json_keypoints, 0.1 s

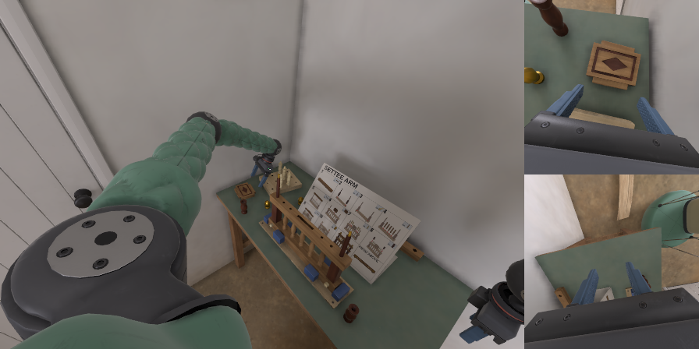R 601 -125 243, 0 0 -100, -99 12 0, 50. L 726 788 64, -46 14 -88, 29 96 0, 96. Base. Camera 124 69 834, 52 59 -62, 74 -67 -1
{"right": {"points": [600.8, -124.8, 362.6, 635.7, -129.2, 242.7, 566.6, -120.8, 242.5]}, "left": {"points": [780.3, 772.0, 169.6, 742.9, 844.0, 63.8, 708.6, 732.9, 64.2]}, "base": [0.0, 0.0, 0.000]}

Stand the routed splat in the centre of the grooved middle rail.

{"right": {"points": [600.5, -125.0, 362.7, 635.3, -129.3, 242.8, 566.2, -121.0, 242.6]}, "left": {"points": [779.9, 772.3, 165.2, 742.9, 844.7, 59.6, 708.6, 733.7, 59.4]}}
